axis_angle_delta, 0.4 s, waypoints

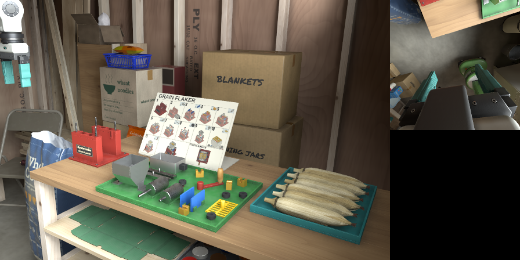R 648 257 378, 0 0 -100, 0 -100 0, 94. Base. Camera 83 -882 544, 78 57 -27, 60 -80 2

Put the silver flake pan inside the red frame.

position: 0.1 0.0 -0.1; rotation: -0.14 0.99 0.07 0.1
base: 4.4 -1.3 0.9
